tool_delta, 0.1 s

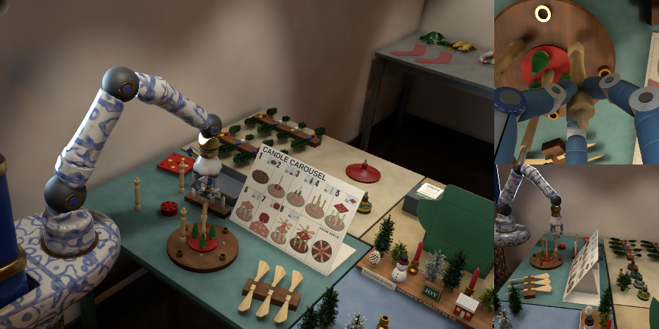R -49 1019 1513, 0 100 0, 97 0 24, 7, tips 0 -8 144, 11 7 145, -12 7 146. Base. Camera 1937, 4 51 86, 100 -9 0

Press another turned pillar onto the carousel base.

R496502515500500500534t500530476i461477459m540478458
